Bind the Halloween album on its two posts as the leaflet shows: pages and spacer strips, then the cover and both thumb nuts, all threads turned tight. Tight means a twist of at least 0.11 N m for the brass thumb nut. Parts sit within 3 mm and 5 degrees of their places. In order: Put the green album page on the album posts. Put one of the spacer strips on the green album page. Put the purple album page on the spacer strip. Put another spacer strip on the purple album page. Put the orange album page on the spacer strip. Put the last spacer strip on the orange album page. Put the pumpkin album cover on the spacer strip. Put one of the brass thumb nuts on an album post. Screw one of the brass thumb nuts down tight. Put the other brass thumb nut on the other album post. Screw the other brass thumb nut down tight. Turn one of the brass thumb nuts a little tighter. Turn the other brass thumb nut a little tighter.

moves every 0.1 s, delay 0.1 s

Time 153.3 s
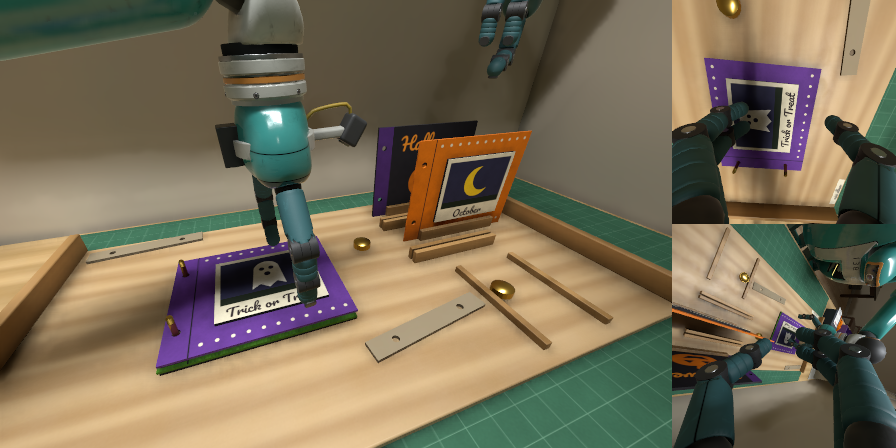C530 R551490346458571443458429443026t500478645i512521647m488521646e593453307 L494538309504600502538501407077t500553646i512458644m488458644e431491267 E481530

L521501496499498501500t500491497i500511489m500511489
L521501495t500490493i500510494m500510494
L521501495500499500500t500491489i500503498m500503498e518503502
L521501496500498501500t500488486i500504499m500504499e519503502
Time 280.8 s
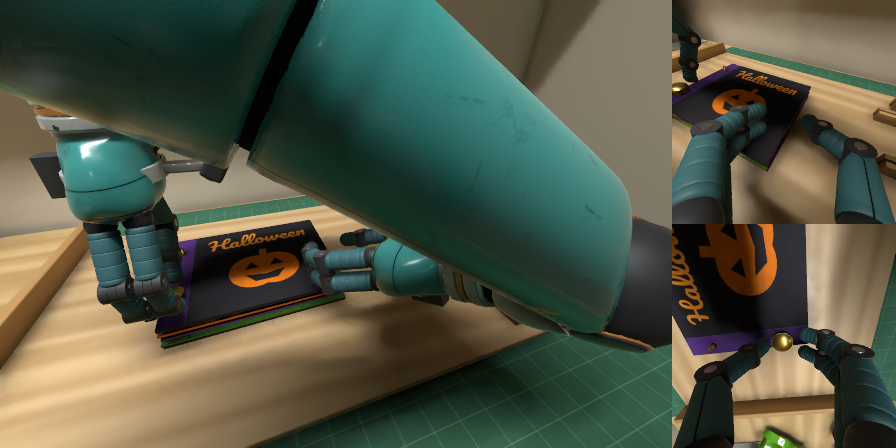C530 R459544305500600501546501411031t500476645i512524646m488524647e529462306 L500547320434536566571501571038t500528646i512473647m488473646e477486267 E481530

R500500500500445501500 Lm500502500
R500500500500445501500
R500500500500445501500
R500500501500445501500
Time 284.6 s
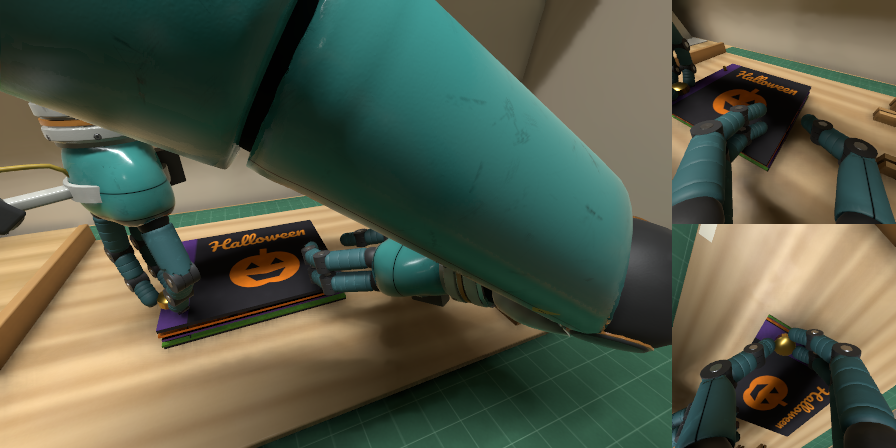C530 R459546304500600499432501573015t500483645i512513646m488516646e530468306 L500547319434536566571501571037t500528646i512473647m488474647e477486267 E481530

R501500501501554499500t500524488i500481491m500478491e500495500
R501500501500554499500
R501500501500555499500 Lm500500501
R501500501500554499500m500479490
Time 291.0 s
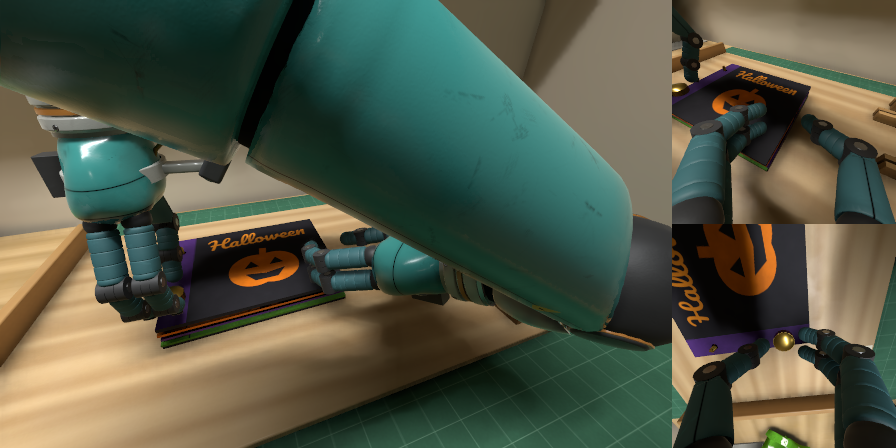C530 R461544307500600501543501410031t500475645i512524646m488523646e531462308 L503545322434536566571501571038t500528646i512473647m488473647e479485270 E481530

R500501500500472500500
R500501500500490500500
hold
R500500501
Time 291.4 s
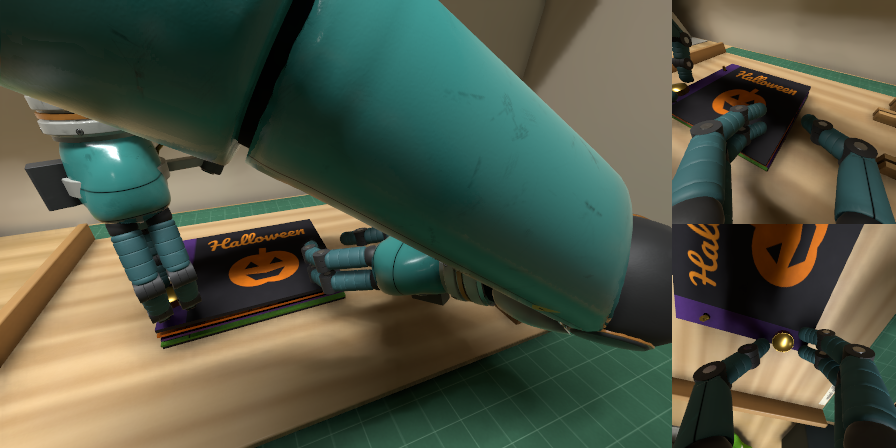C530 R461544307500600501564501423031t500475645i512524646m488523646e532462309 L503545322434536566571501571038t500528646i512473647m488473647e479485270 E481530

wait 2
R500501501t500503500i500497500m500496500
R500503501t500504500i500496500
R500503501t500504500m500495500
R501502501t500504500i500496500m500495500
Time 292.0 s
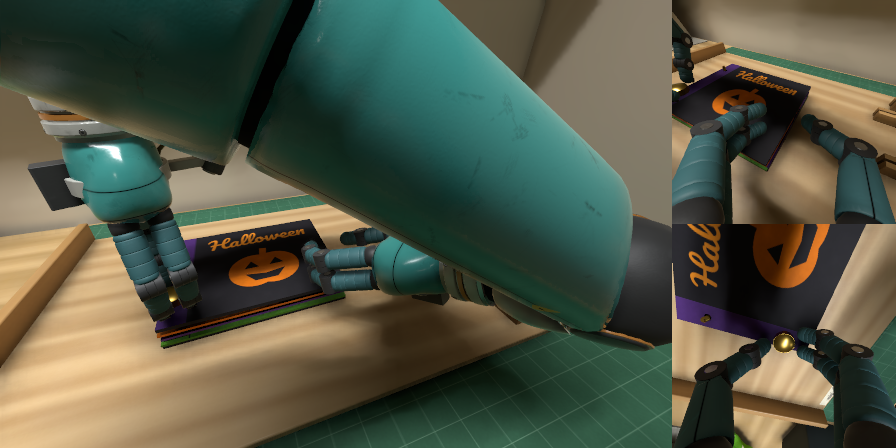C530 R461544308500600501564501423025t500478645i512521646m488520646e532463309 L503545322434536566571501571038t500528646i512473647m488473647e479485270 E481530

R501501501t500504500i500496500m500495500
Rt500499500i500496500m500495500
Rt500499500i500496500m500501500
R500501501500503500500i500496501m500501500
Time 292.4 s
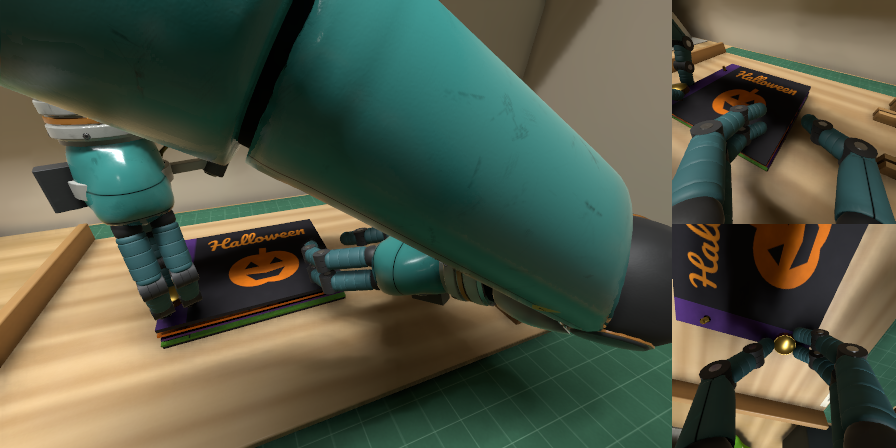C530 R461545308500600501564501423020t500480645i512517646m488517647e532463309 L503545322434536566571501571038t500528646i512473647m488473647e479485270 E481530

R500501501500518500500i500496501e498496499
R500500500500534499500i500495500
R500500500500541499500t500501500i500499500m500499500
R499500500500539500500t500511497i500493497m500491497
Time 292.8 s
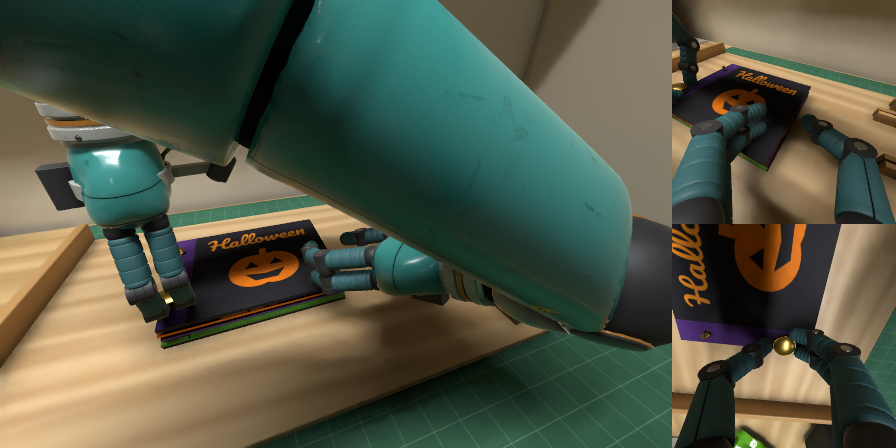C530 R459546305500600501534501406019t500479645i512513647m488518647e529463305 L500546320434536566571501571038t500528646i512473647m488473647e477486267 E481530

R499500500500524500500t500521491i500485493m500483493
R498500501500509500500t500526487i500480490m500478490
Rm500478491
Ri500483492m500477491
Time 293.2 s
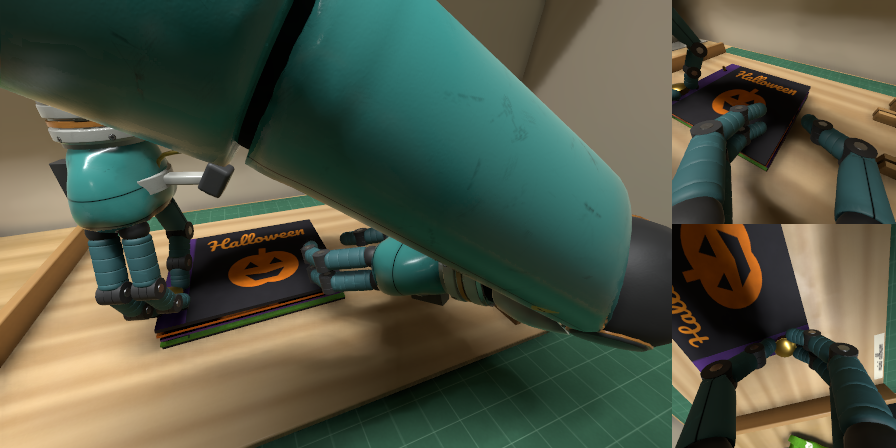C530 R459546305501600501505501400012t500483644i512509645m488517646e528462305 L500546320434536566571501571038t500528646i512473647m488472647e477486267 E481530

R498499500500502501500 Lm500502500
R498499500500517501500
R498499500500533500500t500524488m500477490
R498499501501541499500
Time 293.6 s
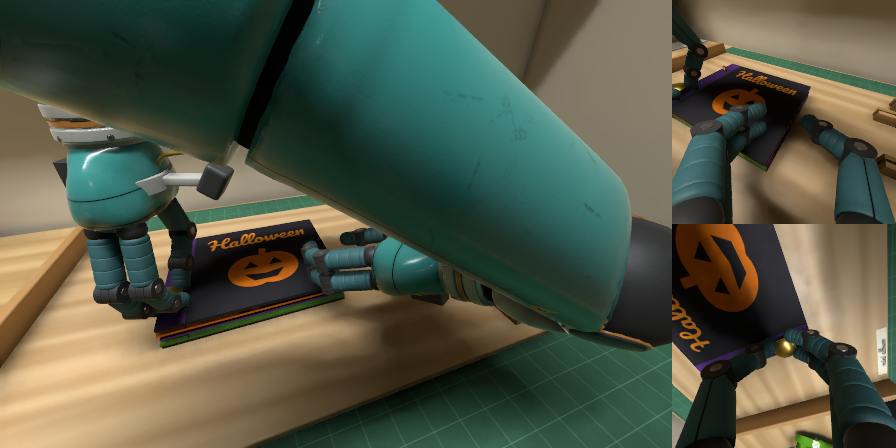C530 R459546305500600500486500401012t500483644i512508645m488516646e529462306 L500546320434536566571501571038t500528646i512473647m488472647e477486267 E481530

R498499501501540499500
R498499501500524500500i500486493
R498499501500509500500 Lm500502500
L501504499
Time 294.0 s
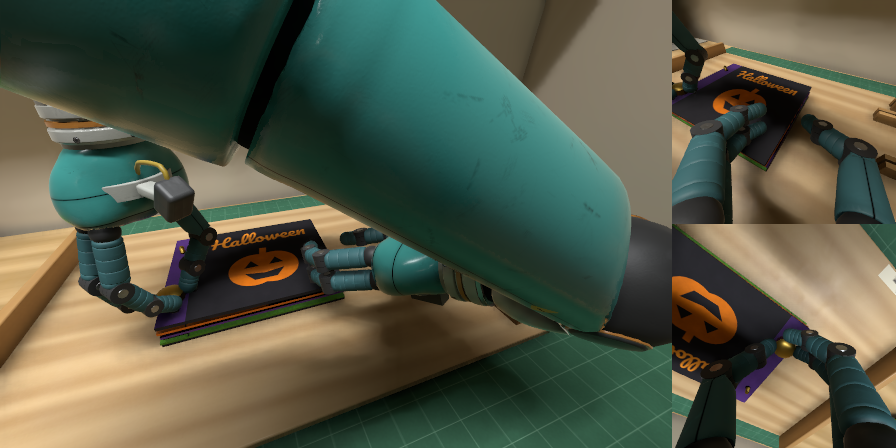C530 R459546305501600500444500417011t500483644i512507645m488517646e528461305 L500546320434536566571501571038t500528646i512473647m488473647e477486268 E481530

hold
Rt500519492i500490496m500482493 Lm500503499
Rt500506498i500497499m500494498
Rt500499500i500501500m500501500
Rt500498500i500502500m500502500
Rt500497500i500503500m500503500
Rt500497500i500504500m500504500
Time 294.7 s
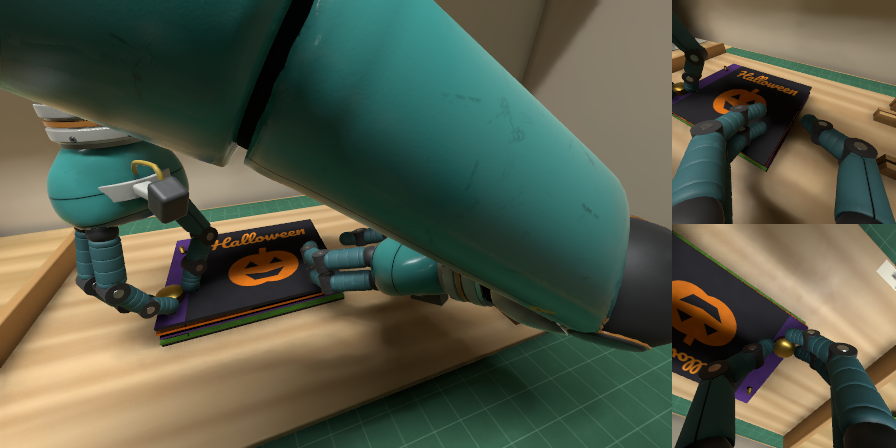C530 R459546305501600500444501417017t500480645i512510646m488519647e528461305 L500547320434536566571501571038t500528646i512473647m488473646e477486268 E481530

Rt500490500i500518500m500509500
Rt500492500i500520500m500507500
Rt500496500
Ri500505501
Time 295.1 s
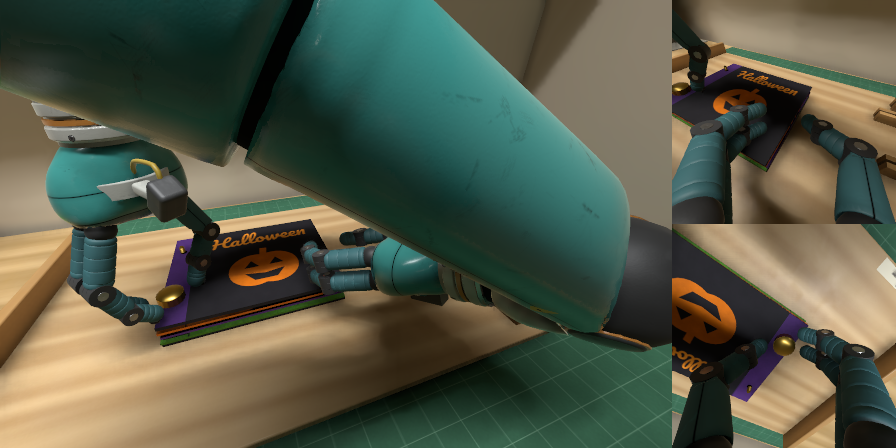C530 R459546305501600500444501417038t500472645i512528646m488526647e528461305 L500547320434536566571501571038t500528646i512473647m488473646e477486267 E481530

R501499501t500500501i500499501
R501493501
R500485501
R502476501
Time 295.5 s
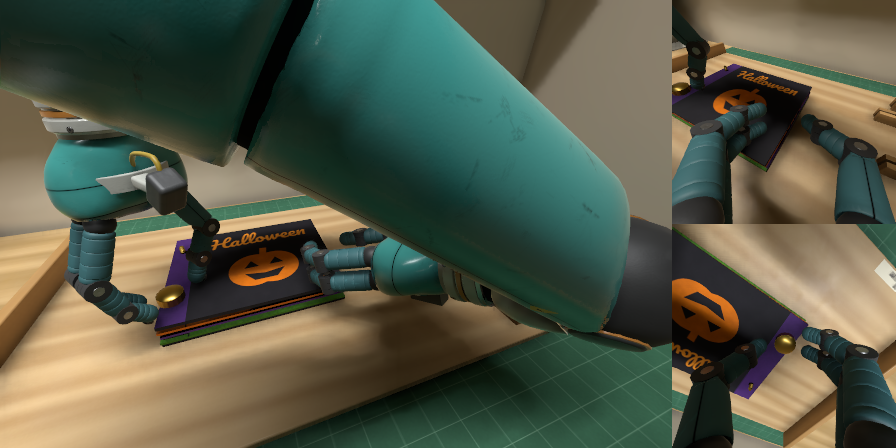C530 R459543305501600500444501417038t500472646i512527647m488527647e528459305 L500547320434536566571501571038t500528646i512473647m488473646e477486268 E481530

R506470503 Lm500503500
R516464509
R525461514
R531459517 Lm500502500
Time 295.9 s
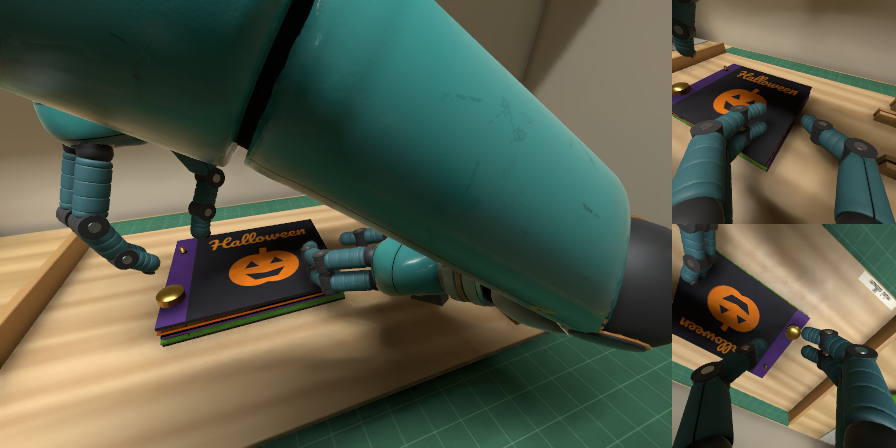C530 R466527308500600501444501417038t500472646i512527647m488527647e537450307 L500546320434536566571501571038t500528646i512473647m488473647e477486268 E481530

R533459518500499500500
R534461517500498500500
R538465517500498499500
R542472515499496499500
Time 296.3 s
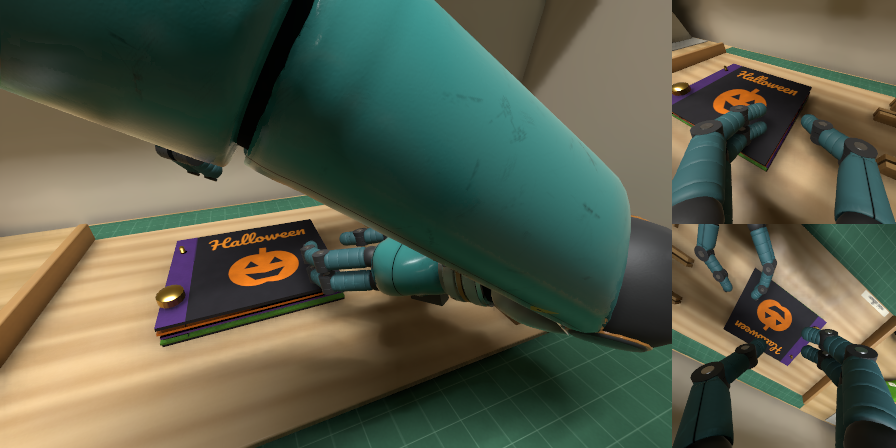C530 R481510315500600501446501416038t500472646i512527647m488527647e554440308 L500547320434536566571501571038t500528646i512473647m488473647e477486268 E481530

R546479514499493500500e545487497
R551487511500490500500
R553495509500488500500
R554503507499487499500
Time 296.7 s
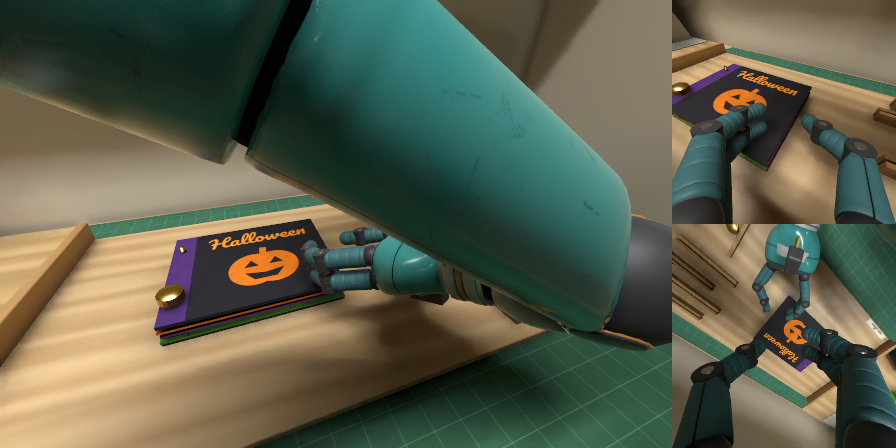C530 R505503322499600501458500409038t500472646i512527647m488527647e578435309 L502545322434536566571501571038t500528646i512473647m488473647e479485271 E481530

R554508506500486499500
R554511505500486500500
R553512504499485500500
R550516503499483500500e539506481
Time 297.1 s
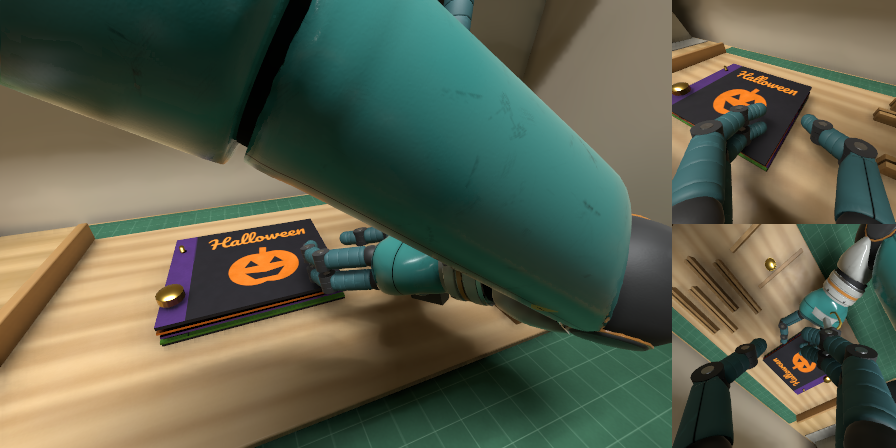C530 R529507324500600500479500402038t500472646i512527647m488527647e599438302 L502545322434536566571501571038t500528646i512473647m488473647e479485271 E481530

R547522503500481500500e536506480
R541532501500477500500
R531541499500475500500
R521548498500474500500
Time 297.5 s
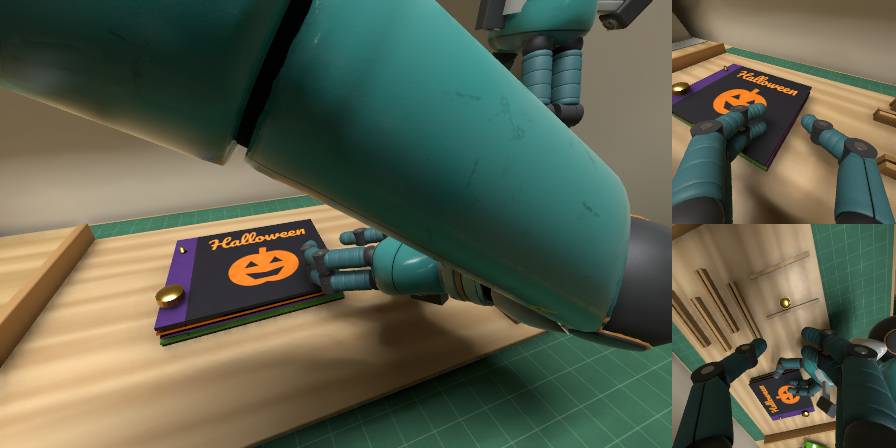C530 R547521324500600500512500401038t500472646i512527647m488527647e613443295 L502545322434536566571501571038t500528646i512473647m488473647e479485271 E481530

R513550497500473500500
R508544497500477500500
R506533498500483501500
R504518499500490501500
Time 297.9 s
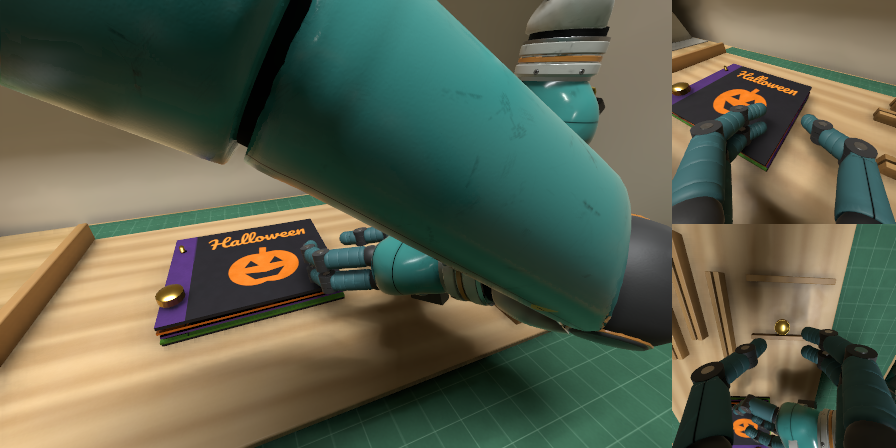C530 R552540323500600500545500411038t500472646i512527647m488527647e614451296 L502545322434536566571501571038t500528646i512473647m488473647e479485270 E481530

R501506500500497500500
hold
hold
R500500500
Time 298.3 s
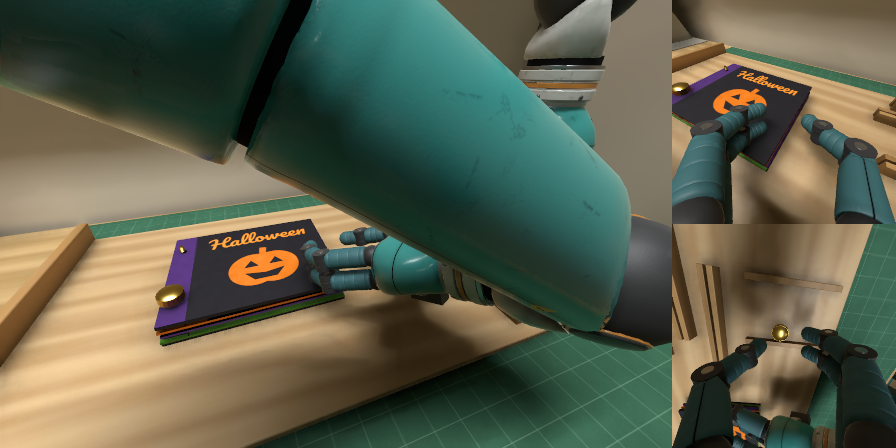C530 R552541323500600500547500412038t500472646i512527647m488527647e614452296 L502545322434536566571501571038t500528646i512473647m488473647e479485270 E481530

hold
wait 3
R498512502e494502505
R497523504
R497523504
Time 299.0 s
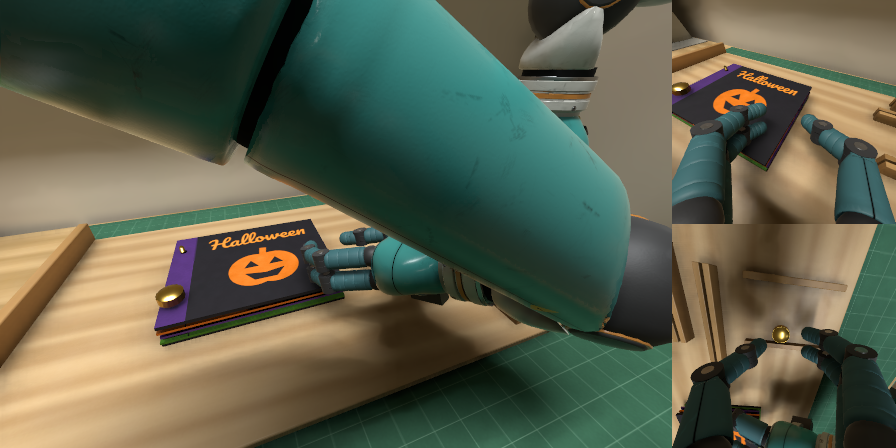C530 R551546324500600500547500412038t500472646i512527647m488527647e612453298 L502545322434536566571501571038t500528646i512473647m488473647e479485270 E481530

R499518502
R500514501
R500510500
R500506500
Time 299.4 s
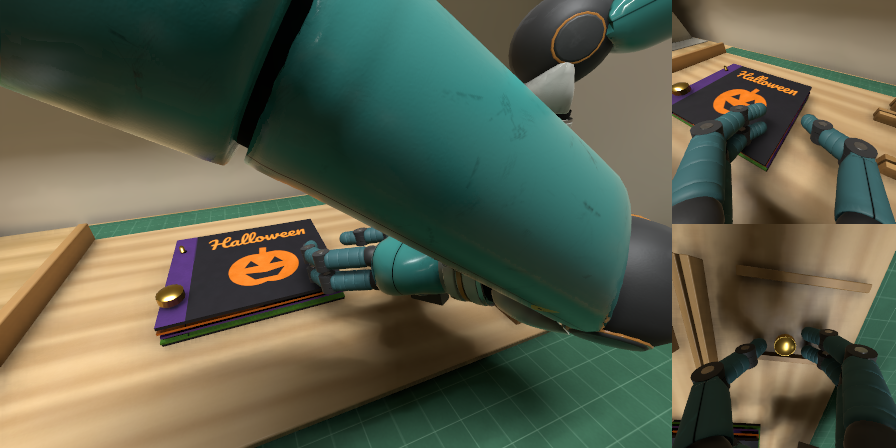C530 R551552325500600500547500412037t500473646i512527647m488527647e610456300 L502545322434536566571501571038t500528646i512473647m488473647e479485270 E481530

Rt500499500
R500503499499500500500
hold
R500503500t500504500i500496500m500496500
Ri500495500m500495500
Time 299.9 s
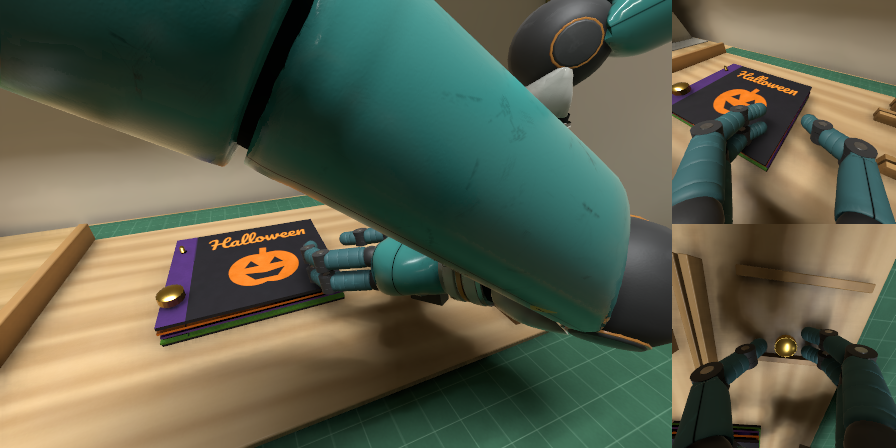C530 R549553322500600501547501412037t500473645i512527647m488526647e608458297 L500546320434536566571501571037t500528646i512473647m488473647e477486268 E481530

Rt500504500m500495500
Rt500505500i500495500m500495500
Ri500495500m500495500
Rt500505500i500495500m500495500
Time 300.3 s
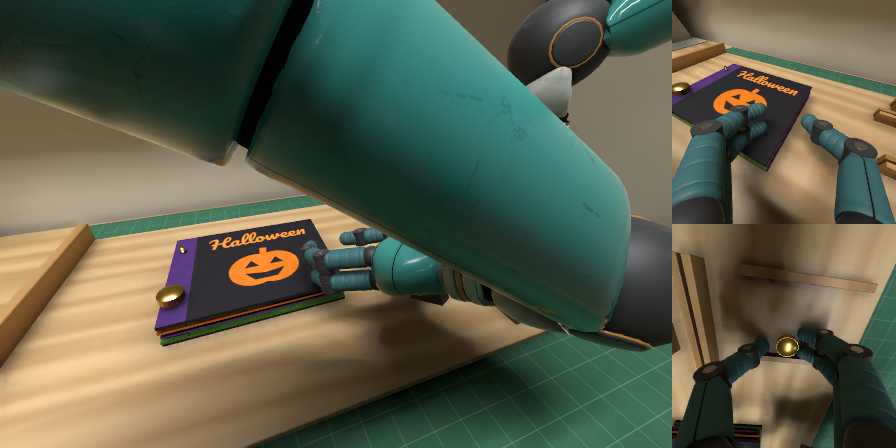C530 R551552325500600501547501412028t500476646i512521647m488520647e610457300 L502545322434536566571501571037t500528646i512473647m488473647e479485270 E481530

Rt500505500i500495500m500495500 Lm500501500
Rt500505500i500495500m500495500
Rt500505500i500495500m500495500
Rt500506500i500495500m500495500
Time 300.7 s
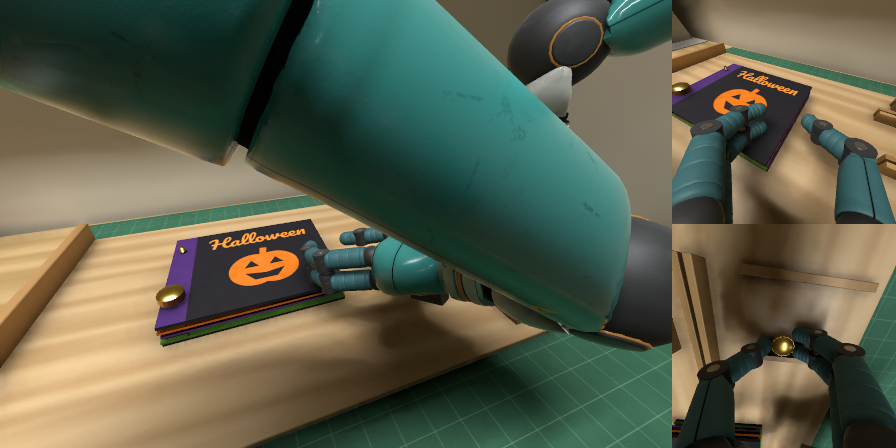C530 R551552325500600501547501412020t500478646i512515647m488516647e610457300 L502545322434536566571501571037t500528646i512473647m488473647e479485270 E481530

Rt500501500i500495500m500499500
Ri500495500
R502504498i500498500m500500499
Rt500513496i500494497m500491497
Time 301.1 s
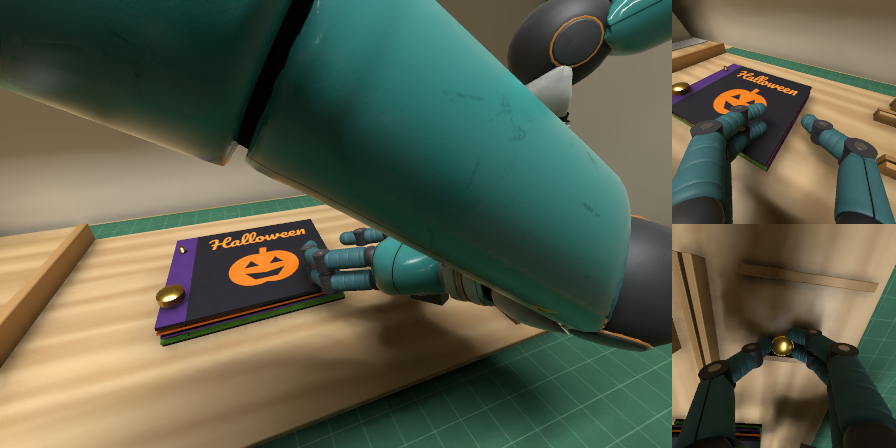C530 R551552325500600501547501412018t500478646i512511647m488515647e610457300 L502545322434536566571501571038t500528646i512473647m488473647e479485270 E481530

Rt500523490i500487493m500483493
Rt500530485i500481490m500478490
R502502498t500528486m500478490
R502497498t500527487i500483492
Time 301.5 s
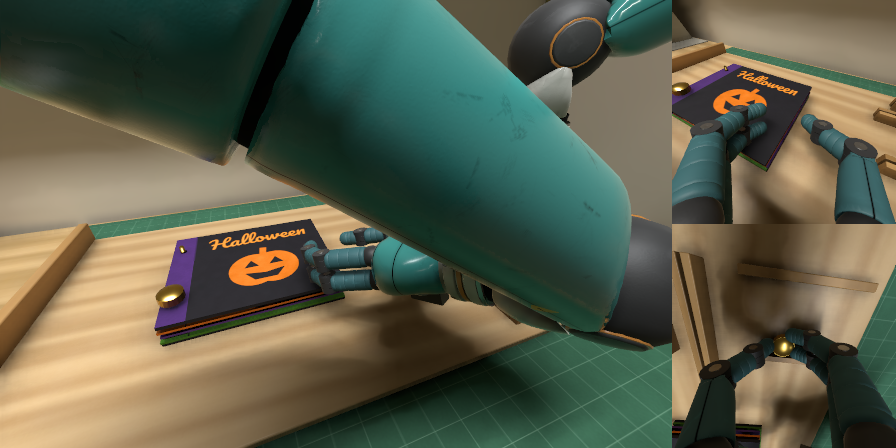C530 R551552325500600501547501412013t500482645i512509645m488514646e610457300 L502545322434536566571501571038t500528646i512473647m488473647e479485270 E481530

R501491499
R497481501500497500500m500477490
R493475501500491500500
R481474503500478500500
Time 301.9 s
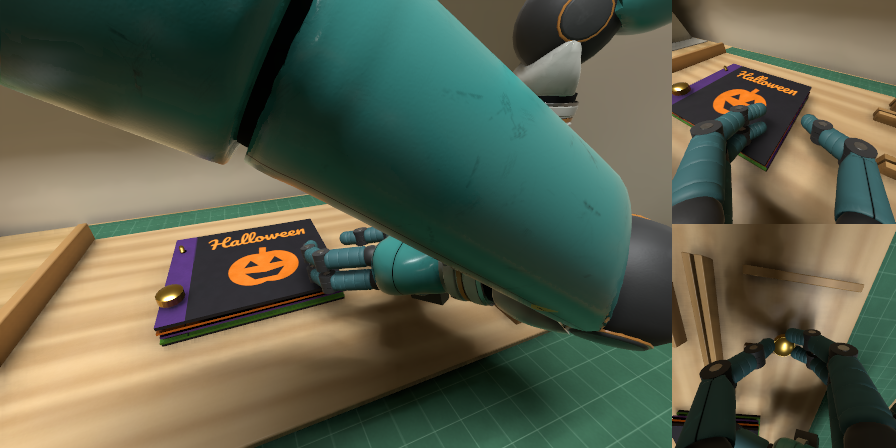C530 R550545324500600501553501415013t500482645i512510645m488514647e611453299 L502545322434536566571501571038t500528646i512473647m488473647e479485270 E481530

R471478503499465500500
R465479504499459500500e475493514
R465480504500459500500e473492514
R463481504500458501500e472495513
